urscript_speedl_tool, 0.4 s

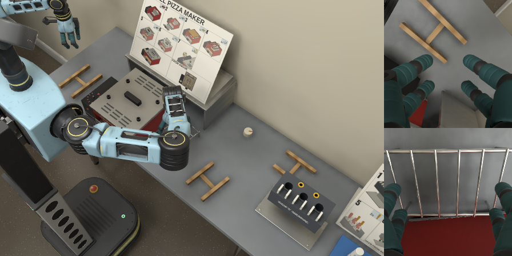R -63 1285 828, 0 100 0, -72 0 -69, 110, tips 18 -63 131, 19 63 131, -19 63 131, -19 -63 131. L -500 1156 1187, 1 100 0, -2 0 100, 34, tips 19 25 131, 19 -25 131, -19 -25 131, -19 25 131. Base. Camera 2237, 0 84 54, 100 -1 0

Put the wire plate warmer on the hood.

speedl(in_tool([-0.002, 0.001, 0.001, -0.01, 0.00, 0.00]), a=5) # right
rq_move(5) # right
set_thumb([0.000, 0.000, 0.000]) # right
set_index([0.000, 0.000, 0.000]) # right
set_middle([0.000, 0.000, 0.000]) # right
set_ring([0.000, 0.000, 0.000]) # right
speedl(in_tool([0.006, 0.005, 0.000, 0.00, 0.00, -0.02]), a=5) # left
rq_move(175) # left
set_thumb([0.000, 0.000, 0.000]) # left
set_index([0.000, 0.000, 0.000]) # left
set_middle([0.000, 0.000, 0.000]) # left
set_ring([0.000, 0.000, 0.000]) # left
set_base([0.000, 0.000, 0.000])
